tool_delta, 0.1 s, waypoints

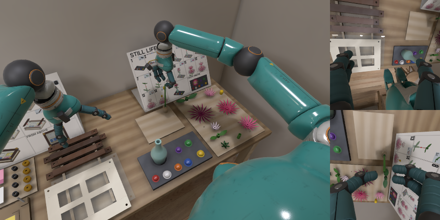R -8 555 649, -1 100 1, -58 -1 81, 26, tips 0 -22 130, 12 21 131, -12 21 131. L -251 484 355, 20 97 14, 85 -24 47, 126, tips 0 75 145, 12 -74 147, -12 -74 147. Base. Camera 750, -1 75 66, 100 1 0

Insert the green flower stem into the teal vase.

R504500507500500500494t500505500i500495500m500495500 L500500500
